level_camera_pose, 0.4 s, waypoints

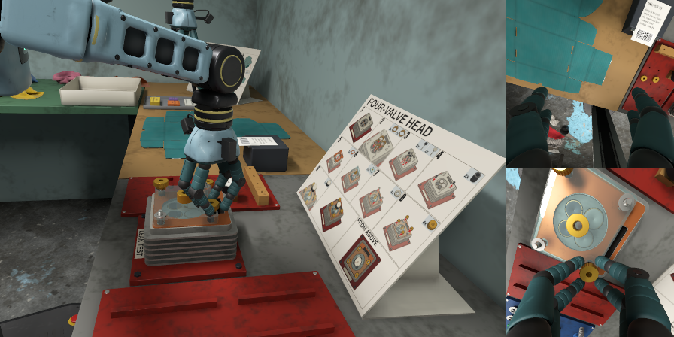R -51 292 546, 0 100 0, 77 0 64, 13, tips 18 -15 131, 19 15 131, -19 15 131, -19 -15 131. L -197 123 1111, 0 100 0, 48 0 -88, 112, tips 19 66 131, 19 -66 131, -19 -66 131, -19 66 131. Base. Camera 1213, 3 38 92, 100 -7 0
R487573386500600500577500564013t500500500i500500500m500500500r500500500 L451531528500600500548500412112t500500500i500500500m500500500r500500500 B500500500

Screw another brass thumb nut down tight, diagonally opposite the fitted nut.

R487573386500600500582500557006t500504500i500496500m500496500r500504500
